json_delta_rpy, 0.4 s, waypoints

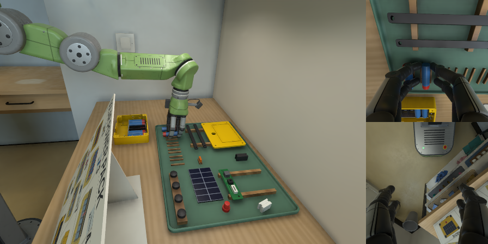R 378 -91 962, 0 0 -100, 0 100 0, 126, tips 18 -74 147, 18 74 147, -18 74 147, -18 -74 147. L 450 595 824, -8 -8 -99, 68 -73 1, 14, tips 18 12 148, 18 -18 148, -18 -22 147, -18 23 147. Base. Camera 815 51 1237, -45 75 -49, 84 54 5

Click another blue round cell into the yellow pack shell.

{"right": {"position": {"x": 0.5, "y": 0.9, "z": 0.0}, "rotation": {"roll": 0.0, "pitch": -0.1, "yaw": 0.0}}, "left": {"position": {"x": -1.5, "y": 0.1, "z": -2.4}, "rotation": {"roll": 0.1, "pitch": 0.2, "yaw": -0.2}, "grip": 0.00, "thumb": {"thumb_x": 0.0, "thumb_y": -12.0, "thumb_z": -5.0}, "index": {"index_x": 0.0, "index_y": 2.9, "index_z": 0.0}, "middle": {"middle_x": 0.0, "middle_y": 0.2, "middle_z": 0.0}, "ring": {"ring_x": 0.0, "ring_y": 0.1, "ring_z": -0.1}}}
